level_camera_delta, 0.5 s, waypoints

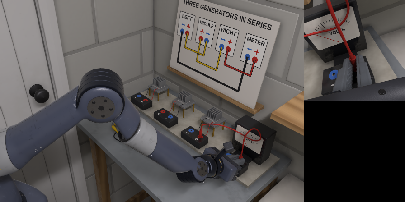R 276 700 704, 76 37 54, 58 0 -81, 11. Camera 760, 0 56 83, 100 0 0

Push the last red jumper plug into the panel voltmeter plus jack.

R500500500500500501510
